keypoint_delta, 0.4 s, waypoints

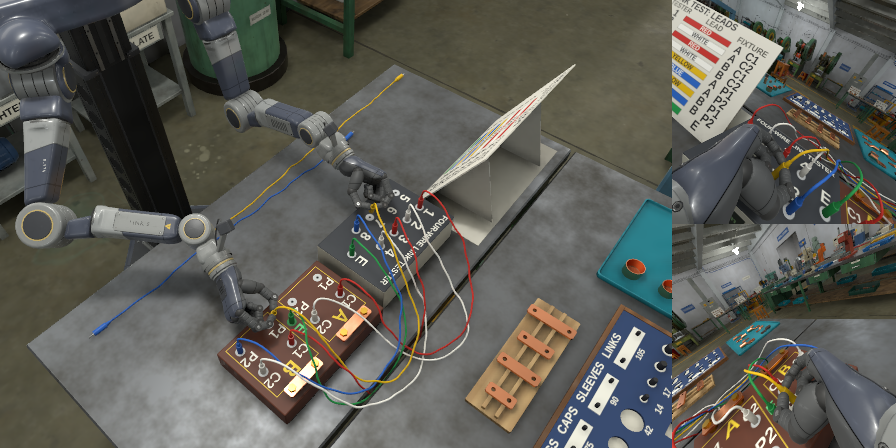R -122 964 534, 87 47 -17, -19 0 -98, 0, tips 18 36 106, 19 57 108, 6 45 63, -10 43 55, -22 42 51. L 78 939 782, 7 47 -88, -100 0 -8, 0, tips 18 -36 106, 19 -57 107, 6 -45 63, -10 -43 55, -22 -42 50. Base. Camera 1058, 0 78 62, 100 1 0

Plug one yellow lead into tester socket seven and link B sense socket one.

R498506500500500500500500500t501508497i502490494m500499500r499501500l500500500 L500506500496500500504500500t501493497i502508495m500500499r499500500l501501501 B501499500
